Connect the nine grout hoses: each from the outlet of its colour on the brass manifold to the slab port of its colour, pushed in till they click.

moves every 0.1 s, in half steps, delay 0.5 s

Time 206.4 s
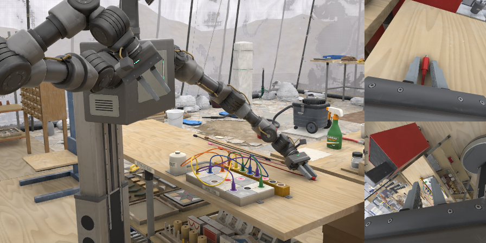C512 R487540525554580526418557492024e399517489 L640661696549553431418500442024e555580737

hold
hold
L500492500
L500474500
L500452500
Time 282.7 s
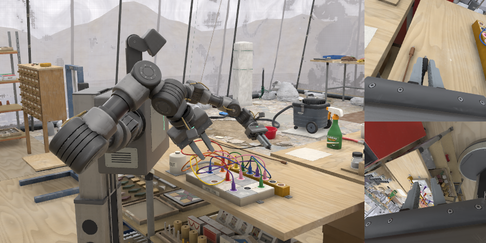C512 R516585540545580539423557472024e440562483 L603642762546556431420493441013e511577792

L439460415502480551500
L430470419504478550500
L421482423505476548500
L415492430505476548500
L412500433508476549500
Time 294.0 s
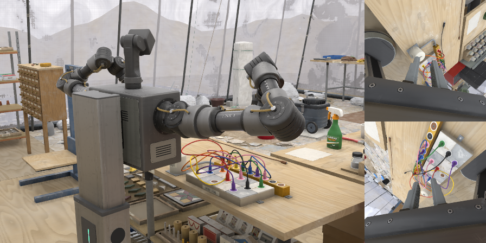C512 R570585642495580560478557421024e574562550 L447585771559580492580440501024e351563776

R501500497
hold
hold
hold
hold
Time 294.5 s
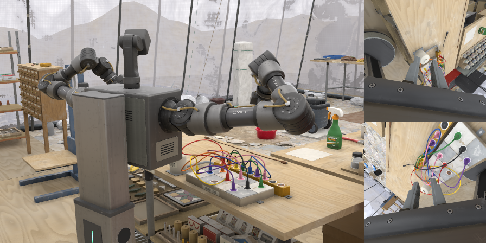C512 R570585656489580559487557419024e582562562 L433585771560580499580440509024e340563768

R491512541503496497500
R485524582505488491500
R479536613508480483500
R477536623511472480500
R475536624515468474500
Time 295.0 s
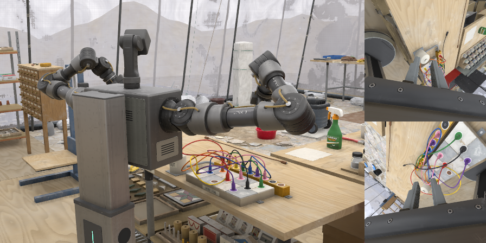C512 R570585656488580559487557419024e582562562 L434585770560580498580440509024e340563768

R477534623516464471500e532462604
R477534619518464471500e527470604
R478534616517464469500
R477534614519464468500
R478532612518464466500
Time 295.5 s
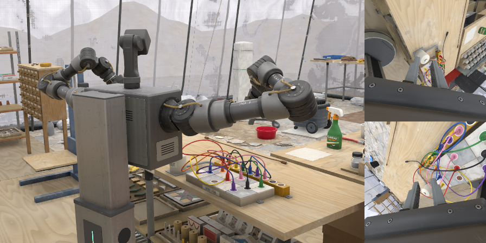C512 R566592677488578561505562422024e587554574 L434585771560580498580440509024e340563768

R478530612520464465500
R480530611519464463500
R479530609519464463500e501514604
R479530609518466462500
R478530610518466462500
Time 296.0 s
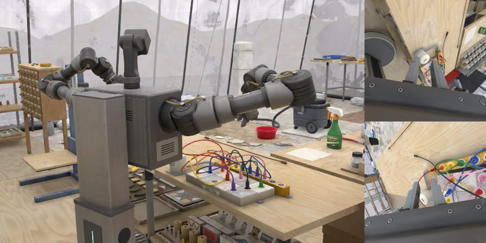C512 R561600705488573567542565437024e594548599 L434585770560580498580440509024e340563768

R478532610518468462500
R480532611518468462500
R480532611518470462500
R480538611518470462500e475536594
R479548607518472462500e470536591
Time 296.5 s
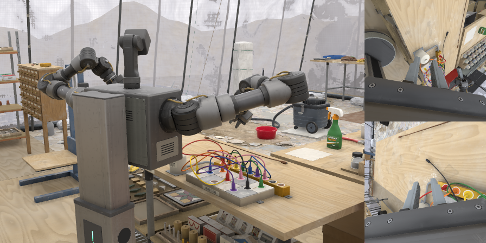C512 R556607731488567574575554463024e596551625 L434585770560580498580440509024e340563768

R482570595516472462500e471552580
R485592576516474462500
R493610549515478465500
R498618525514480468500
R501610508508486479500
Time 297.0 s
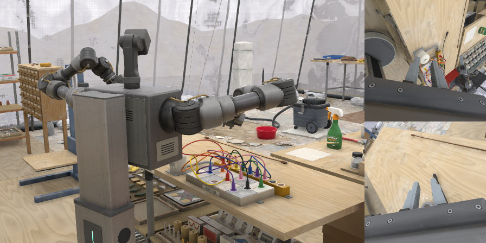C512 R551616758488560579595530492024e592559648 L434585770560580498580440509024e340563768

R500592500504494489500
R500554500
R499524498
hold
R499500498
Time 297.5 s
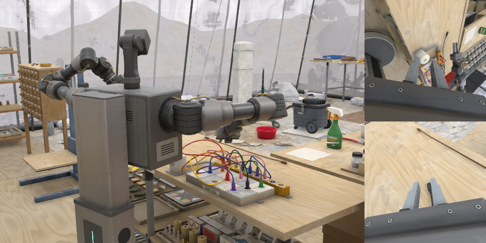C512 R549639772488554583599502513024e587575662 L434585770560580498580440509024e340563768

hold
R498504512
R493514529497500499500e479500533
R487532547493500499500
R486550554493498499500
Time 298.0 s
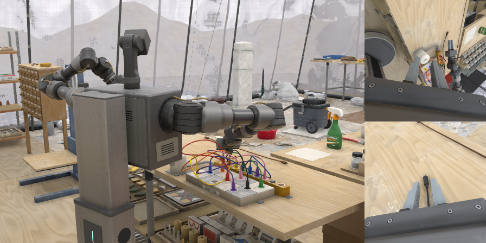C512 R549649771489553584599500514024e586585663 L434585770560580498580440509024e340563768

R490556542494498501500
R495544519
R502526504
R501514497
R502506499
hold
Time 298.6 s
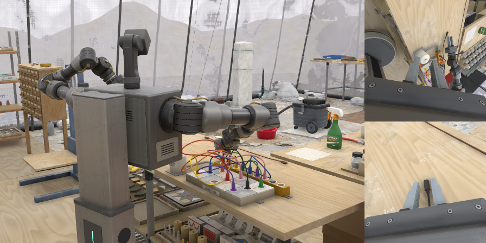C512 R547654779488556582599500514024e580587671 L434585770560580498580440509024e340563768

hold
hold
R499500498500502500476
hold
hold
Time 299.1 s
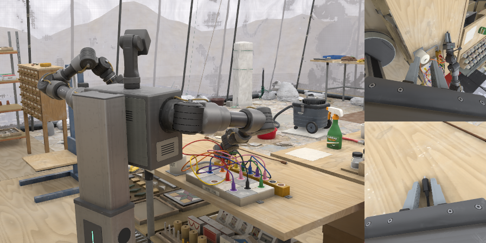C512 R547661782488557581599500515024e577592674 L434585770560580498580440509024e340563768

hold
R500490500
R500474500
R502450499
R502432499
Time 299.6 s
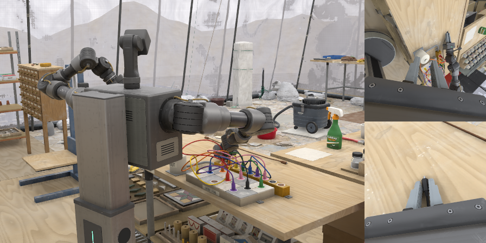C512 R547661782489557581599500514013e577592674 L434585770560580498580440509024e340563768

R500436500
R498462501
hold
hold
hold
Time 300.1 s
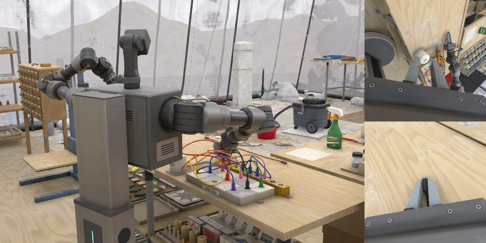C512 R547655782489557581599500514013e579586673 L434585770560580498580440509024e340563768

R502464495497504508500
R502426490493512520500e514446487
R506398484489520531500
R506402478485524537500
R512410467485526541500
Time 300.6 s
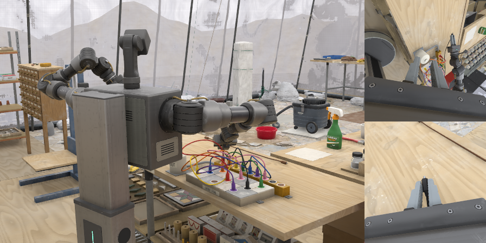C512 R547649782488557581599500514013e579583673 L434585770560580498580440509024e340563768

R519424453483528542500
R525444437483528542500
R529462426483530542500
R531482421483530542500
R531494419481530543500
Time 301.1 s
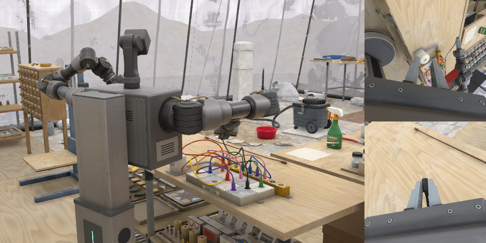C512 R548630778487560579598522500013e583570668 L434585770560580498580440509024e340563768

R530500422481530541500e528496434
R530502424481532541500e524496435
R530502424480534539500
R528500425480534539500
R528502425480534539500
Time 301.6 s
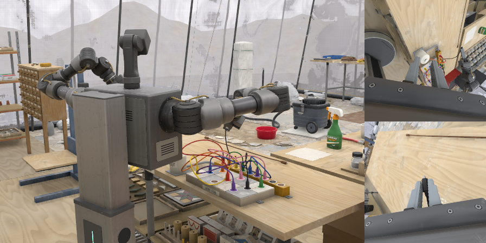C512 R553620764484565575583549475013e590566656 L434585770560580498580440509024e340563768

R529502426480534539500
R529502426480534539500
R529500426479534537500
R528502425478534535500
R528500425478536535500e505492435
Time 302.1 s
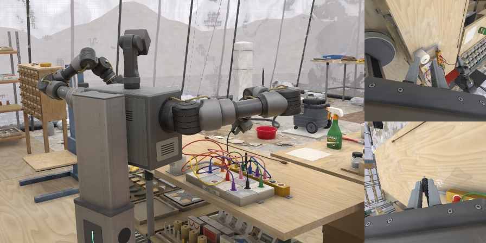C512 R561620743481570568548568444013e596566636 L434585770560580498580440509024e340563768

R528502425478536535500
R530500424478536535500
R530502424477536534500
R530502422477536534500
R531502419477538532500
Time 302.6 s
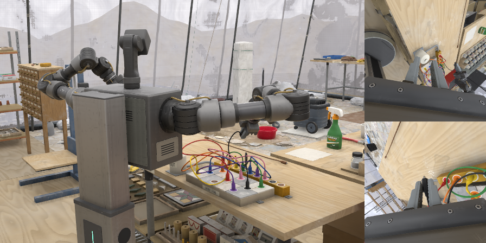C512 R567620727477574563511567426013e599567623 L434585770560580498580440509024e340563768

R532500419477538532500
R532500417477538532500
R533500414476536530500
R536502411476536530500
R537504408477536527500
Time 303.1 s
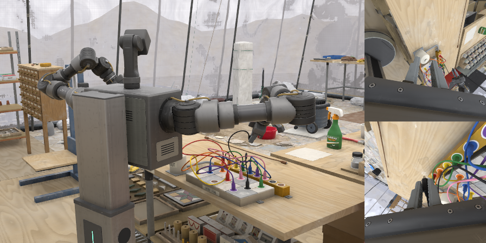C512 R575621707473578557466547419013e598567604 L434585770560580498580440509024e340563768

R536520406477536527500
R535538409478534525500
R529572426484522518500e486514452
R522596449492510508500e488522468
R512602473e492526486
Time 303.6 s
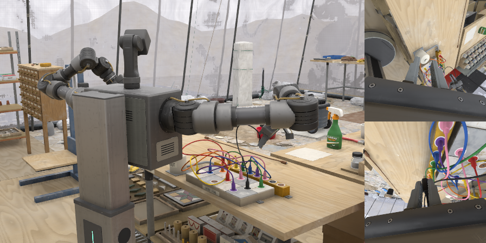C512 R583621686470581551432519429013e595568588 L434585770560580498580440509024e340563768

R504588489e498524496
R501552497
hold
hold
hold
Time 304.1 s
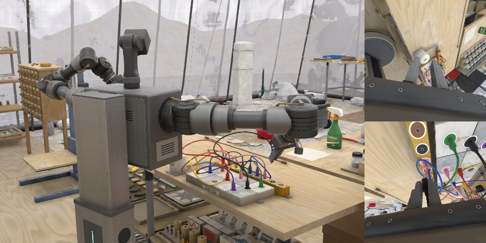C512 R589636668467582546418500442013e591573577 L434585770560580498580440509024e340563768

hold
hold
hold
R498508494
R498514490499500498500
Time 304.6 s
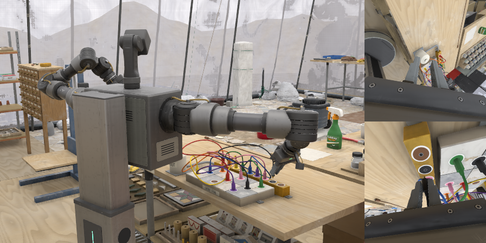C512 R590645668467582547418500442013e591575578 L434585770560580498580440509024e340563768

R498518490
R500514496
R499514498
R500514500
R501520502
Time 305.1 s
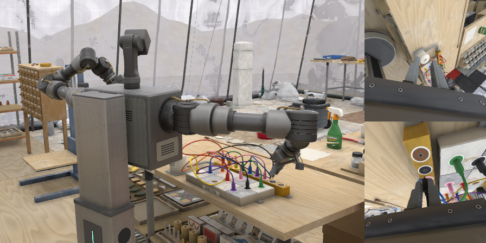C512 R590646667467582546418500442013e591575577 L434585770560580498580440509024e340563768

R500528500
R501534502
R501538502
R500538500
R501536502
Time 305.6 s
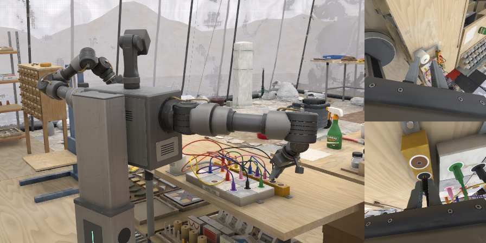C512 R589648666468582546418501442013e591576577 L433585770560580498580440509024e340563768

R501524502 L508500503
R500510500
R500502500
R500498500
hold
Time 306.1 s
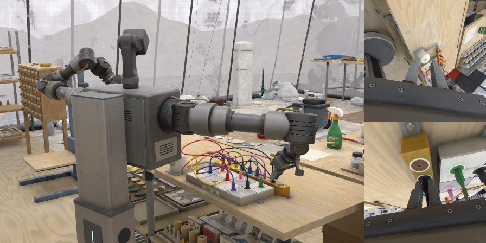C512 R589650666468582548418502442013e591576576 L433585770560580498580440508024e340563768

hold
R501498502500500500511
hold
hold
R500498500
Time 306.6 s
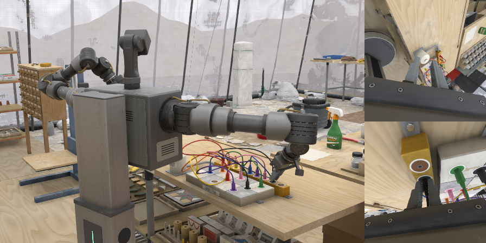C512 R589650666467582546418500442013e591576577 L434585770560580498580440509024e340563768

R503494497
R516466482
R537434469
R567416473501502502500
R589420494503502507500
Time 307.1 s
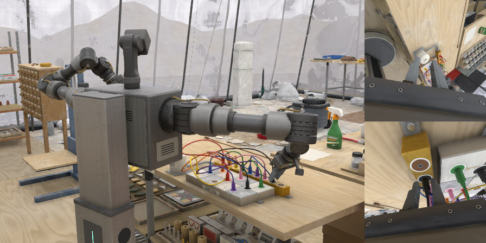C512 R590650666468582546418500442024e591576577 L434585770560580498580440509024e340563768

R597440523512504519500
R597458543522506530500
R592470552526510541500
R583474551528510545500e533490621
R561466541527510543500e524488612
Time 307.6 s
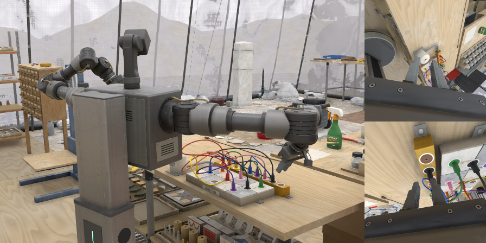C512 R598638661467582547418500443024e590574574 L433585770560580498580440509024e340563768

R535456526526510541500e513496575
R482460499522510541500e497524477
R435470471517510540500e476554388
R406472449510512533500e453560324 L500498496
R399470441502514525500e434536317
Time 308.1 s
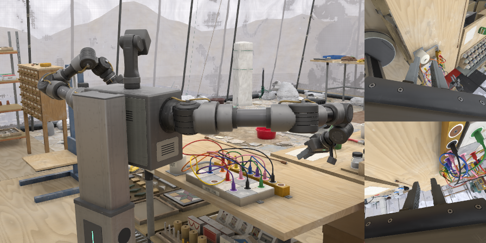C512 R621627672448556565417485447024e598571600 L434585770560580498580440509024e340563768

R393458448491516515500
R388446457481516506500
R394434467472518495500
R408430474466520486500
R422430481463522479500
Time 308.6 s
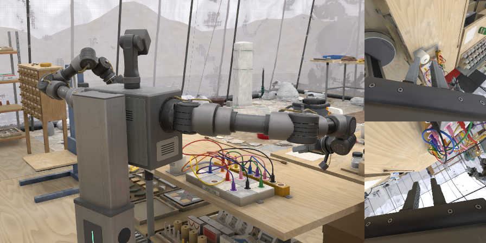C512 R608620666442532575419467452024e591580577 L434585770560580498580440508024e340563768

R435430485462524473500
R441428489463522470500
R443428490463522470500
R455440491470518476500
R472460495482512484500
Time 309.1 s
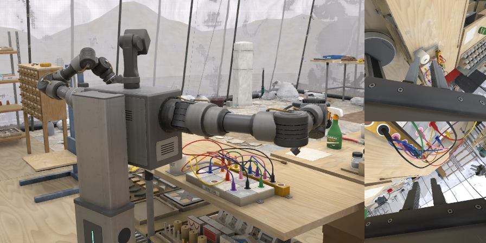C512 R587607659454548575413461471024e578572556 L433585770560580498580440509024e340563768

R485476496490506491500
R488484497493504494500
R488484497493504494500
R487484499495504493500e512490519
R487484501496502495500e504480514
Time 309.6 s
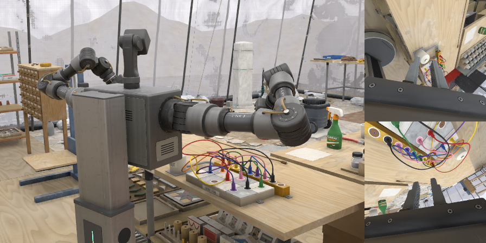C512 R573591657480575563403477497024e579569557 L433585770560580498580440509024e340563768

R491486499496502495500e501476508
R495492498497502497500e502484504
Re498490501
R499500498
hold
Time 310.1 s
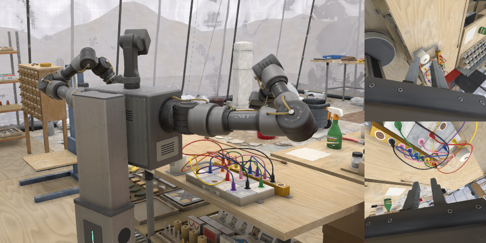C512 R570587656487579560402482502024e584568564 L434585770560580498580440509024e340563768

hold
hold
B500500497
B500500490
B500500480
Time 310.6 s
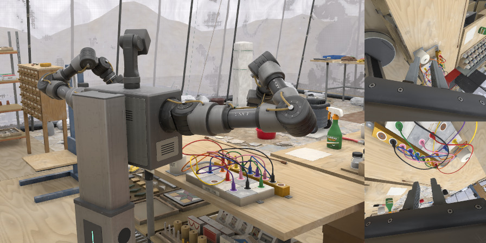C512 R570586656489580559401484503024e584564565 L434585770560580498580440509024e340563768

B500500470
B500500460
R501500497 L504500498 B500500452
B500500444
B500500437
B500500431
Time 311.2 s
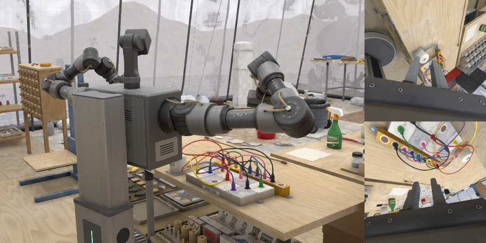C512 R570585650492580559402484508024e580564558 L440585771560580495580440505024e346563773

R499500498 B500500426
B500500421
L502498499 B500500419
B500500416
B500500416
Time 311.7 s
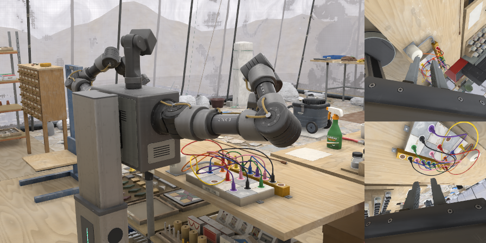C512 R569585626503580560405484526024e564564537 L463585769558580484580440490024e368563787

B500500416
B500500417
B500500420
B500500424
B500500430
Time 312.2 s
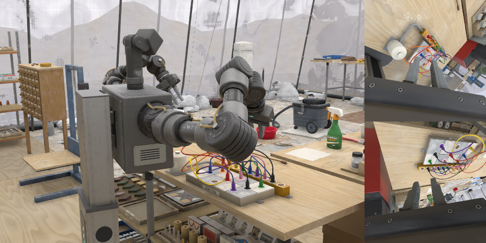C512 R558585590520580556416484552024e529564507 L499585758551580468573440467024e412563802

B500500435
L498500501 B500500442
B500500449
L499500503 B500500458
L499500503 B500500466
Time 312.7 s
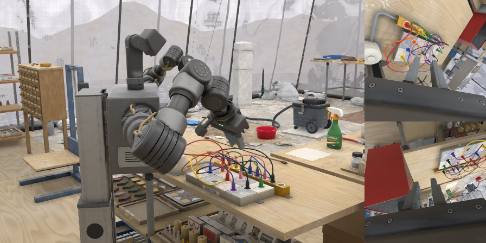C512 R536586557536580547437484576024e477565486 L532585735538580454559440446024e468563803

R501500502 B500500476
B500500485
R503500503 L499500503
hold
hold
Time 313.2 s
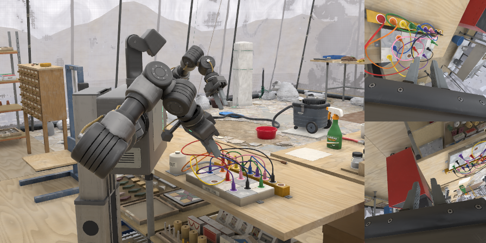C512 R519586542544580540451484586024e449565483 L546585718530580448549440436024e495563797

hold
hold
L526522519500506496500
L553544542502512488500
L573560558505522481500
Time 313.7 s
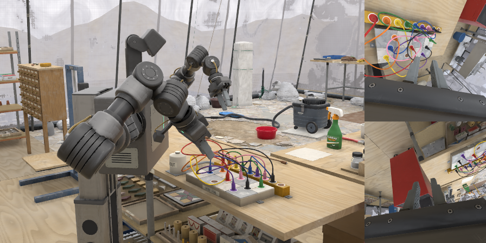C512 R517586541545580539453484587024e445564483 L548585716529580447547440435024e499563795

L577562563507530471500
L575560559507534466500
L572558556508536462500
L569554553509536461500
L568554551510536458500
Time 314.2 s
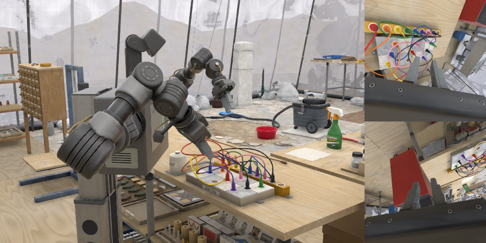C512 R517586541545580539453484587024e445564483 L556592722529579446538438431024e497567796

L565552550510536458500
L565552550510536458500
L564552548512534458500
L564554547512534458500
L561556546514532457500
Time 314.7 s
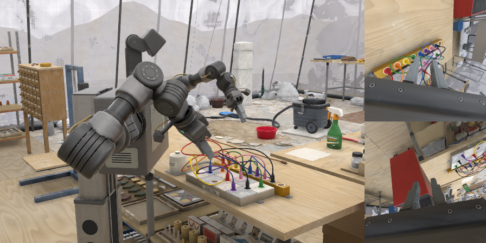C512 R517586541545580539453484587024e445564483 L573605735535573441498437422024e493572798

L559560546514532457500
L558562545514532457500
L558566545514530457500
L558570543514528457500
L558576545514526457500
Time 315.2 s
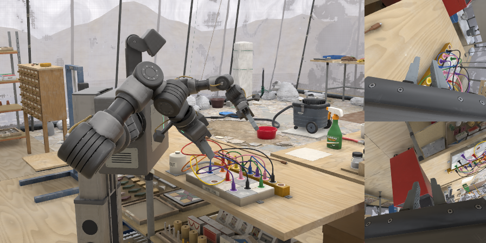C512 R517586541545580539453484587024e445564483 L588618746540565436455453424024e497573797

L562580547513526460500e570518470
L562580547513522464500
L558574543509514475500
L545564535
L528540520
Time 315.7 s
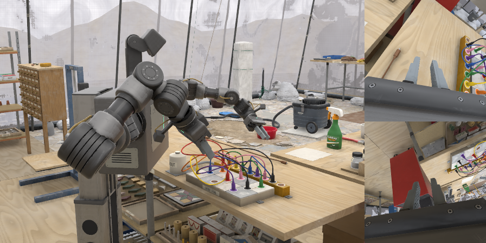C512 R517586541545580539453484587024e445564483 L601633756545558432428479434024e504574794

hold
hold
L499498498502500499500
hold
L500500500500500500500
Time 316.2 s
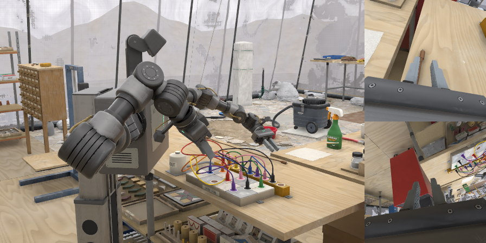C512 R517586541545580539453484587024e445564483 L614651766548553430417500444024e523585785

L508504488
L521508467
L534522446
L539538440
L533546451
